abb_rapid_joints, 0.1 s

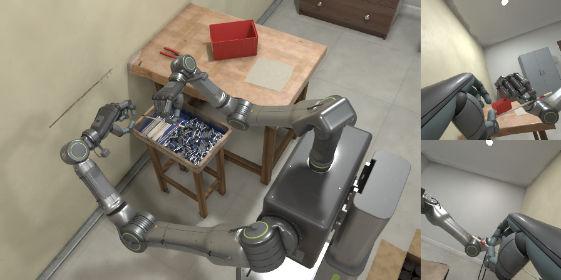R joints 55 11 92 103 -90 -21, 574 17 550, -36 67 -65, 2 71 71, 0, tips 21 48 128, 22 64 130, 8 53 75, -12 51 67, -26 50 61. L joints 60 23 76 104 -85 -24, 691 67 573, -23 -72 -65, -25 69 -68, 6, tips 21 -39 129, 21 -73 130, 7 -52 89, -12 -48 79, -26 -47 71. Torso joints 641. Camera -52 648 1601, 36 -49 -80, -85 -53 -6
T_ROB_R: MoveAbsJ [55.2,10.7,91.8,103.1,-89.7,-21.0], vmax, fine, tool0;
T_ROB_R: g_MoveTo 0.0;
T_ROB_R: Set_thumb [20.9,47.6,128.3];
T_ROB_R: Set_index [22.2,64.1,129.7];
T_ROB_R: Set_middle [7.7,53.5,75.1];
T_ROB_R: Set_ring [-12.0,50.9,66.7];
T_ROB_R: Set_little [-26.4,50.0,60.7];
T_ROB_L: MoveAbsJ [60.4,22.7,76.2,104.0,-84.6,-24.2], vmax, fine, tool0;
T_ROB_L: g_MoveTo 5.7;
T_ROB_L: Set_thumb [20.6,-38.9,128.6];
T_ROB_L: Set_index [21.1,-73.2,130.0];
T_ROB_L: Set_middle [7.5,-51.6,88.6];
T_ROB_L: Set_ring [-11.8,-47.8,78.7];
T_ROB_L: Set_little [-25.6,-46.8,71.1];
Set_torso [641.2];

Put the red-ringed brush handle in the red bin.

T_ROB_R: MoveAbsJ [55.2,10.8,91.8,103.1,-89.7,-21.0], vmax, fine, tool0;
T_ROB_R: g_MoveTo 0.2;
T_ROB_R: Set_thumb [24.0,66.5,116.2];
T_ROB_R: Set_index [26.2,47.1,117.7];
T_ROB_R: Set_middle [7.6,53.5,75.0];
T_ROB_R: Set_ring [-12.1,51.1,66.5];
T_ROB_R: Set_little [-25.9,50.0,60.6];
T_ROB_L: MoveAbsJ [59.9,21.1,76.6,103.0,-84.8,-24.5], vmax, fine, tool0;
T_ROB_L: g_MoveTo 5.8;
T_ROB_L: Set_thumb [20.5,-38.8,128.6];
T_ROB_L: Set_index [21.2,-73.7,129.7];
T_ROB_L: Set_middle [7.3,-52.4,88.4];
T_ROB_L: Set_ring [-11.8,-48.6,78.7];
T_ROB_L: Set_little [-25.4,-46.8,71.2];
